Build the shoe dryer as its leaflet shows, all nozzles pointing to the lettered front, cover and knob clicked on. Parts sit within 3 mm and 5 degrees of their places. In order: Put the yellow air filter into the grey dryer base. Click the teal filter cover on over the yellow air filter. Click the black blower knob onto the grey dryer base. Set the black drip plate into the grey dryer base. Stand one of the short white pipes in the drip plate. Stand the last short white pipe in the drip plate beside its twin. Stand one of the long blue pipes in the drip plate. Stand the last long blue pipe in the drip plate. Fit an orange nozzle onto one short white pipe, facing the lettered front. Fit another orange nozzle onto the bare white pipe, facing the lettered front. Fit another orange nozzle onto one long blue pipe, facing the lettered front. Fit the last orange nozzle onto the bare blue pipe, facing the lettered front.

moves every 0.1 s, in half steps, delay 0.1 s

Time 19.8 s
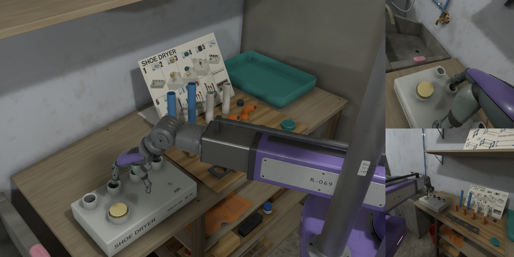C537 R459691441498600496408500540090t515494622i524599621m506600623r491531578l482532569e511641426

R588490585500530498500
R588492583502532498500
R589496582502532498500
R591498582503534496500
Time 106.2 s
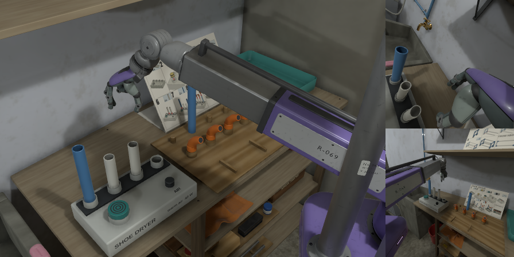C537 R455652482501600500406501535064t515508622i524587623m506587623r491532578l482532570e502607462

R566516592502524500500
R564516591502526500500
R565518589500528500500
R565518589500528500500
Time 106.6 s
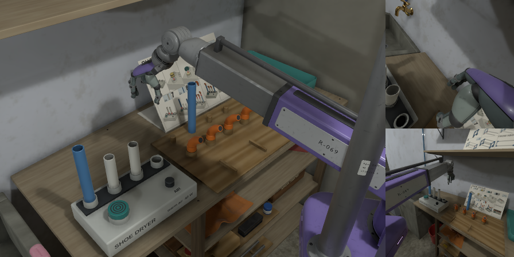C537 R466655499501600500413500549064t515508622i524587623m506587623r491532578l482532570e510609471

R564516591502530500500
R564514593502530500500
R562516591500528500500
R564516591500528500500
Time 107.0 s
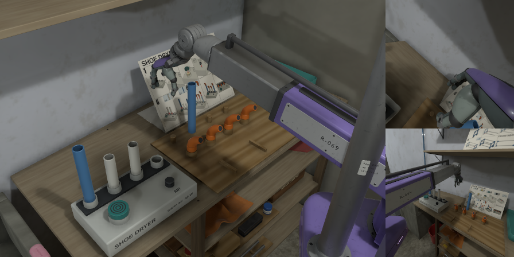C537 R481660521500600500426500568064t515508622i524587623m506587623r491532578l482532570e521614487

R562514591502526500500
R560512591502524500500
R557514586502522500500
R553514577502518500500
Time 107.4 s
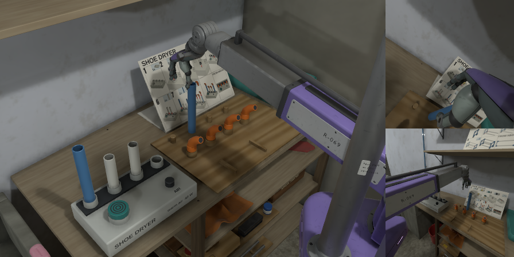C537 R493663540500600500439500580064t515508622i524587623m506587623r491532578l482532570e529616500

R543514565500512500500
R532514549500508500500
R521516530
R510514512
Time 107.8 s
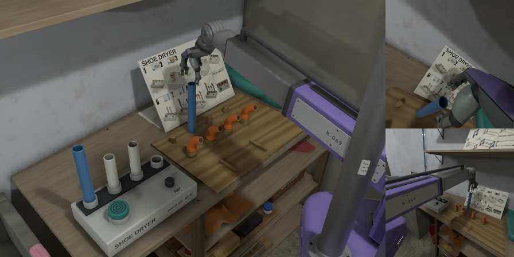C537 R500666550499600500445500583064t515508622i524587623m506587623r491532578l482532570e533619508

R504510503
hold
hold
hold
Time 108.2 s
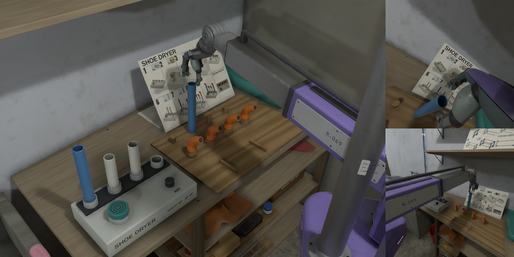C537 R500668551500600500445500583064t515508622i524587623m506587623r491532578l482532570e533621509

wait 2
R501498496
R501498494
hold
R502496498
hold
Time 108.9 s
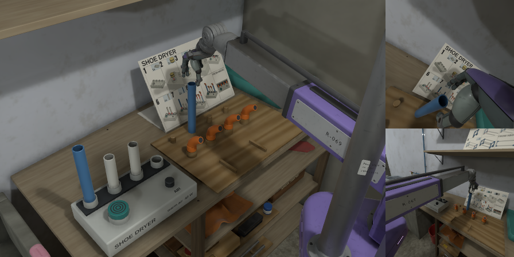C537 R500668551500600500445500583064t515508622i524587623m506587623r491532578l482532570e533621509

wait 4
R502506498t500503500i500496500m500498500
R503518496t500506500i500492500m500494500
R503534496t500509500i500490500m500491500
R502542498t500510500i500489500m500489500
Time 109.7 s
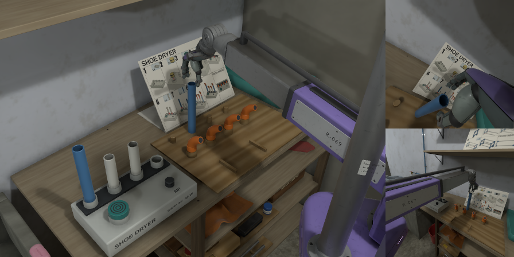C537 R500671551500600500445500583056t515512622i524582623m506584623r491532578l482532570e534624509

R502538498i500489500m500489500
R502526498t500505500i500489500m500489500
Rt500505500i500496500m500494500
Rt500505500i500496500m500494500
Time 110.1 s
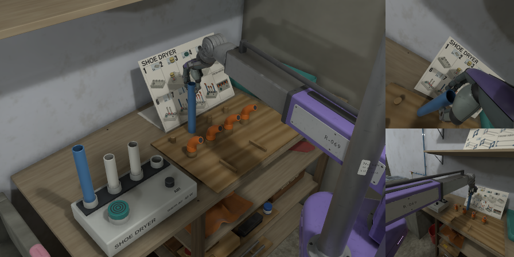C537 R500678551500600500445500583036t515520622i524570623m506572623r491532578l482532570e534629509

R500498498t500507500i500497500m500496500
Rt500505500
Rt500501499i499500500
R502498498t501509497i499496499m500494498r500499498l500500499
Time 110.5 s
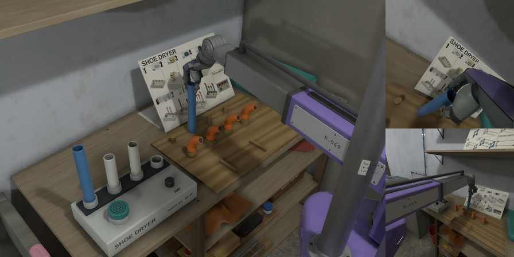C537 R500678551500600500445500583027t515525623i524566623m506567623r491532578l482532570e534630509

Rt502518494i498491498m499490496r500499496l501499497
Rt502523492i499489497m499488495l502499496
R502496498r500499496l502499496
R502486498i499489497m500488495r500499496l502500496
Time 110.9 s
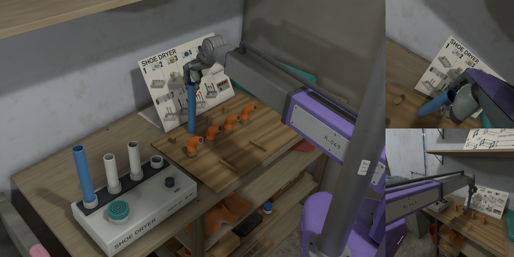C537 R500678551500600500445500583024t516526622i523565623m506565623r492531576l483531567e534630509

R502474498r500499496l501499496
R502456498r500499496l501499496
R501440496r500499496l500499496
R497434483
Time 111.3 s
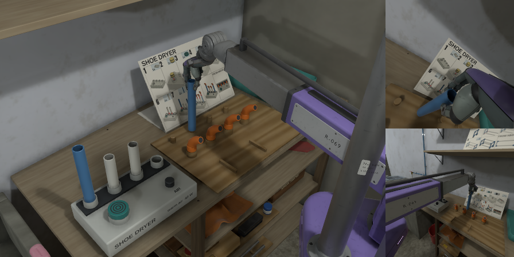C537 R500672551500600500445500583024t515526622i524565622m506565623r492529571l484530561e534623509

R490436466r500499496
R481440439500496498500r500499496l501501498
R473444418500492498500
R467456404500486500500r500500496l500501499
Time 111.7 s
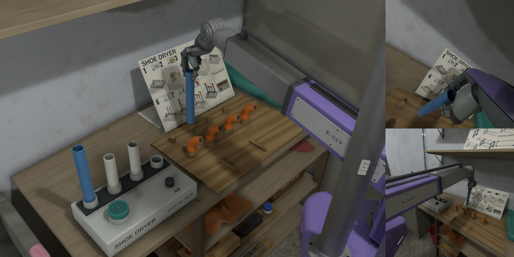C537 R498661544500600500444500583024t515526622i524565622m506565623r492528568l483530559e532615503

R464464400500482502500
R462472397500478500500
R460474397500476500500
R458480399498476500500r500501497l501500500
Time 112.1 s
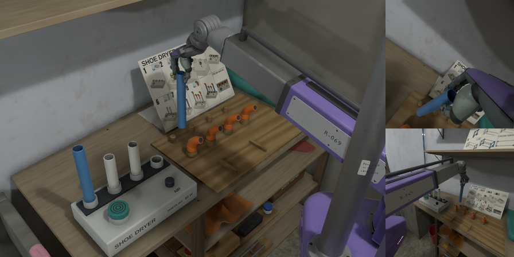C537 R490654524500600501435499576024t515526622i524565622m506565623r492528565l483531557e528609487

R456482396498476502500
R456486396498478502500
R456488398500482502500
R458494407500488500500
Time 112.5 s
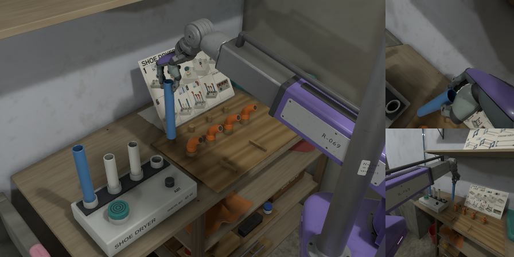C537 R481650503500600500423500564024t515526622i524565622m506565623r492529564l483531556e523606471

R462498420
R469506435498498500500
R479510451
R489514472
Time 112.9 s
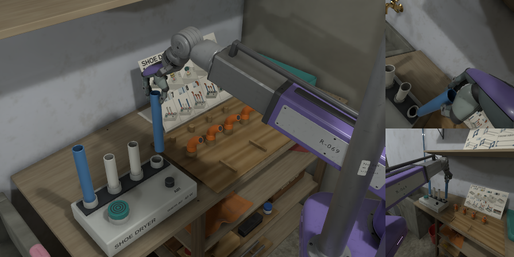C537 R473651486500600501420500560024t515526622i524565622m506565623r492529564l483531556e517606458

R496514489
R500508498
hold
hold
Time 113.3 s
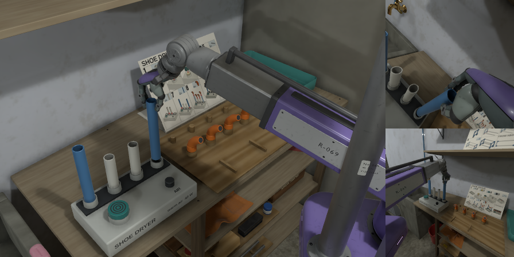C537 R471654482500600500420500559024t515526622i524565622m506565623r492529564l483531556e516609455

hold
hold
R502498500
R502498502
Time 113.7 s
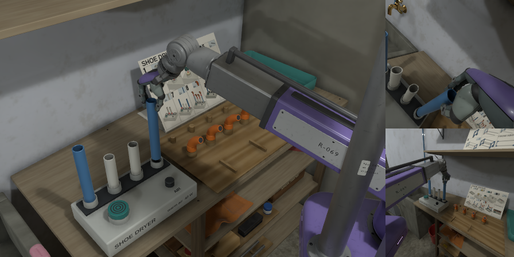C537 R471653482500600500419500559024t515526622i524565622m506565623r492529564l483531556e516609455

hold
hold
hold
hold
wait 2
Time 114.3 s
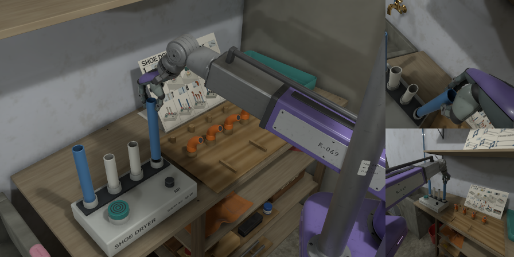C537 R471654483500600500419500559024t515526622i524565622m506565623r492529564l483531556e516609455

R504500499
R507504497500500502500
R507508497
R504510499
R502510500502500500500
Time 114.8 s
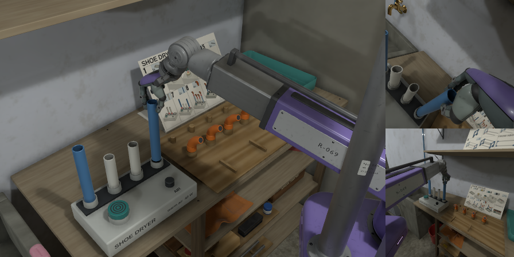C537 R471655482499600500420499559024t515526622i524565622m506565623r492529564l483531556e517610455

R502510500
R502510498
R502510498
R502508498
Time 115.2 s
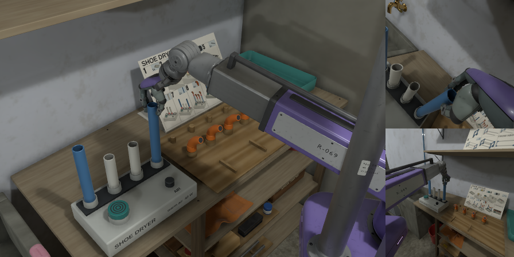C537 R471658482499600501420499559024t515526622i524565622m506565623r492529564l483531556e517612455

R502508500
R504510501
R504510501
R502510498
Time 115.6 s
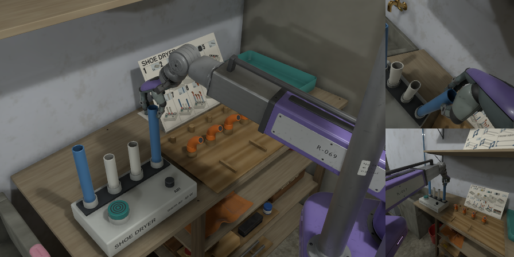C537 R471660483499600501420499559024t515526622i524565622m506565623r492529564l483531556e517614455

R502508498
R502510500
R502510500
R502508500
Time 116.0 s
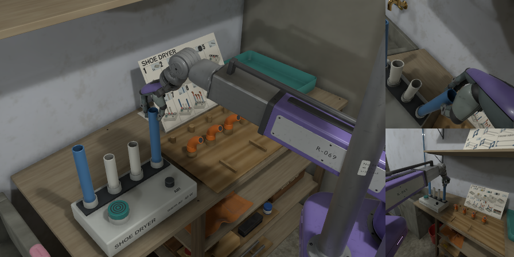C537 R471663483499600501420499559024t515526622i524565622m506565623r492529564l483531556e517617454

R502504498
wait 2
Rt502520494l500500501
Rt501510497i499495499m500494498r500500499
R502498500t500500499i500501500m500501500r500500501l501500500
Rt500499500r500500501l501500500
Ri500501500m500501500r500500499
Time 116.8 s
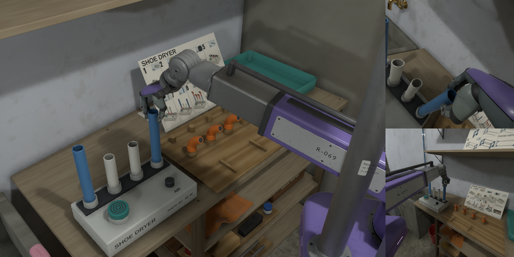C537 R471663483499600501420499559025t515525621i524566623m506566623r493529564l483531556e517618454

Rt501500500i500501500m500501500r500500499
Rt500499500i500502500m500502500
Rt500495500i500505500m500506500r500500501l500500502
Rt500492500i500509500m500510500r499501505l500499505
R502488498t500490500i500512500m500512500r499501506l499501507
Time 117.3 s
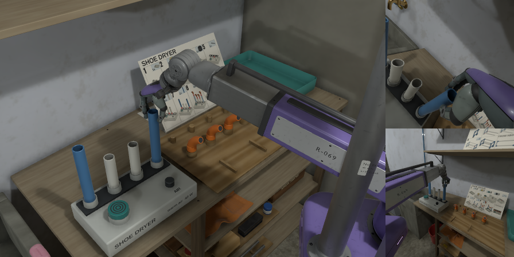C537 R471663483499600501420499559037t515520622i524572623m506573623r493529566l483530558e517618454

R502476498t500489500i499513500m500512500l500500508
R502460500t500489500i499513500m500511500r500500506l499502508
R504450503t500489501i500512500m500511500r500500505l500501505
R513452508500496500500t500489500i500511499m500511500r500500504l500502504
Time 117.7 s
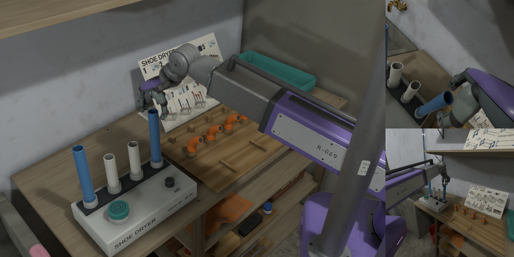C537 R471658483499600501420499559062t515509622i524586623m506585623r492530573l482531566e517614454

R523466519500490500500m500508500r499501503
R539492534500484500500l500501502
R552516548500478500500l500500502
R555540555498470500500r500501501
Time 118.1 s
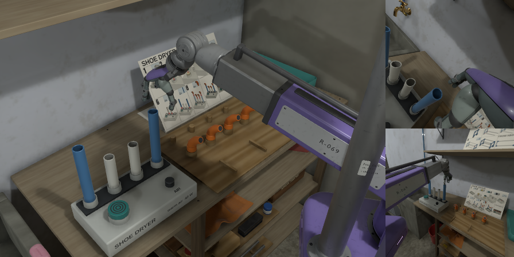C537 R478654489499600501414499550080t515500622i524595622m506595623r491531578l482532569e524610462

R551554554498466500500
R543564551500464500500l500500501
R538566546500464500500
R535568541500462500500
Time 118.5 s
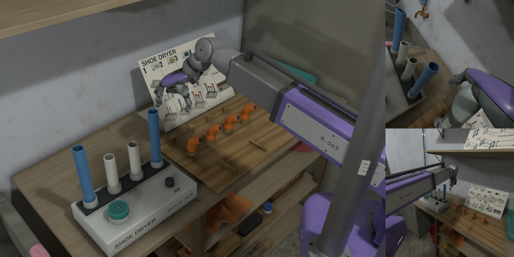C537 R486665498499600500405499530080t515500622i524595622m506595623r491532578l482532570e531617474

R535570541500462500500
R535572541500464500500
R535574541500466500500
R536570537500470500500
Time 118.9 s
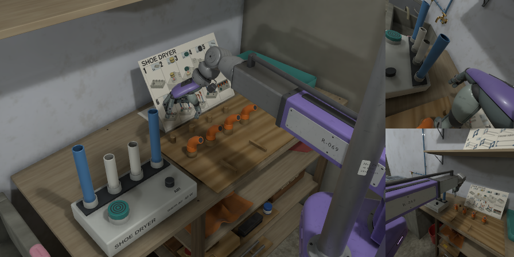C537 R493680507499600500400499504080t515500622i524595622m506595623r491532578l482532570e537630488

R534564535500474498500
R528552526500480498500
R521544518502486500500
R513530508
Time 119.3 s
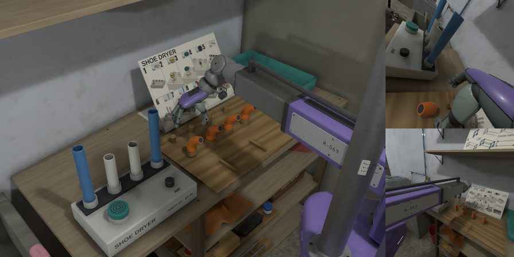C537 R499693514500600500401500487080t515500622i524595622m506595623r491532578l482532570e541641499

R506518503500498500500
hold
hold
R502498498
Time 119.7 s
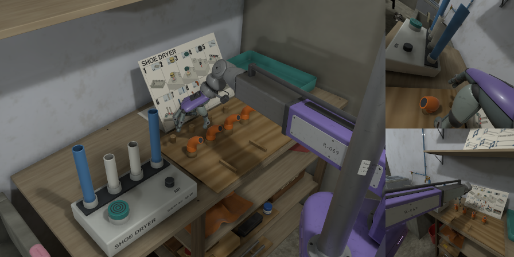C537 R500697514500600500401500485080t515500622i524595622m506595623r491532578l482532570e542645501

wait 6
R500508498t500503500i500497501m500497500
R500520498t500507500i500493501m500494500
R502542498t500510500i500490501m500490500
R502560498t500511500i500489501m500489500
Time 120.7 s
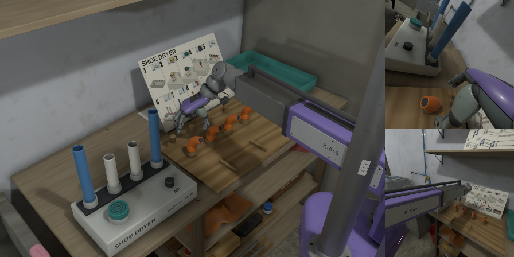C537 R500699514500600500401500485075t515502622i524592622m506592623r491532578l482532570e541647501

R502572498t500509500i500489500m500489500
R500568498t500507500i500489500m500489500
R500552498t500505500i500490500m500489500
R502530498t500505500i500490500m500489500
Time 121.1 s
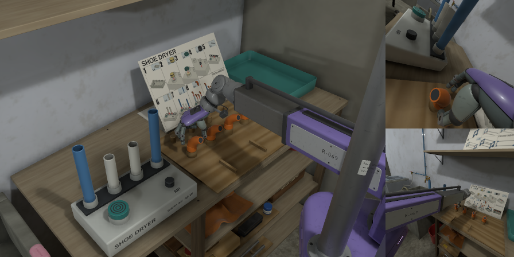C537 R500713514500600500401500485050t515514622i524578623m506579623r491532578l482532570e541659502

R502512498t499506500i500495500m500494500
Rt499508500i500495500m500495500
Rt500508500
Rt500499500i500498500
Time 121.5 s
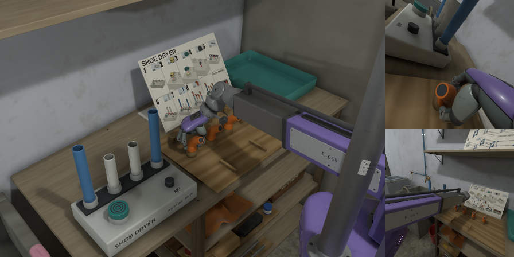C537 R500717514500600500401500485033t515521622i524569623m506569623r491532578l482532570e541663501

Rt501507498i499495499m500494498r500499498l501500499
Rt502516495i499490498m499490496r500499496l501499496
Rt502522493i499488497m499488495l502499496
Rr500499496l502499496
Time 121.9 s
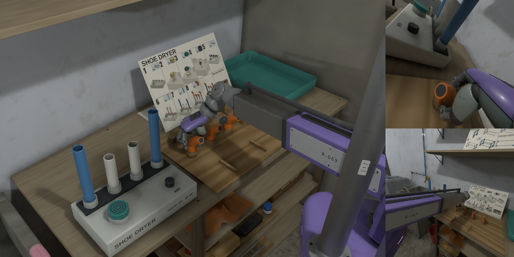C537 R500717514500600500401500485029t515522622i524567623m506567623r491531577l482532569e541663501

R502496500t502522493i498487497m500487496r500499496l502500496
R502486500m500488496r500499496l501499496
R502474498r500499496l501499496
R503454496r500499496l500499496
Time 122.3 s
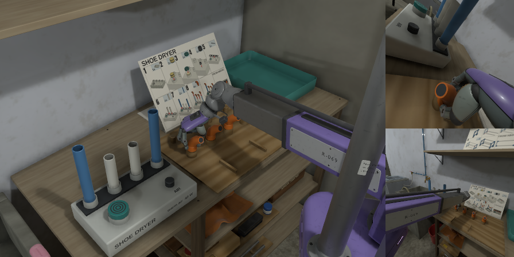C537 R500716514500600500401500485028t515523622i524566623m506566623r492530573l484531563e541662502

R501438492
R503426474r500499496
R505424450t501522493r500499496l500501498
R505430428
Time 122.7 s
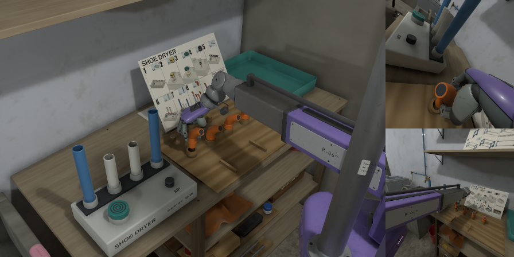C537 R500705512500600500401500485028t515523622i524566623m506566623r492529569l483530559e542653499

R504436411r500500496
R500444402
R494448399
R486452398
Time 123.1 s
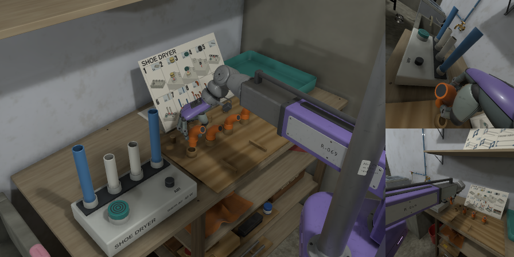C537 R501692495500600500401500485028t515523622i524566623m506566623r492528566l483531557e543641483

R480454399
R469454403
R456452406
R444452418
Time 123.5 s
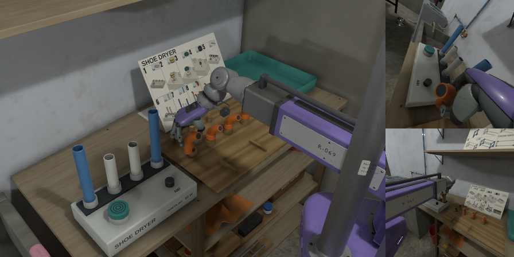C537 R495681472500600500401500485028t515523622i524566623m506566623r492528565l483531557e539632460

R432452426
R422454437
R414456447
R408458460
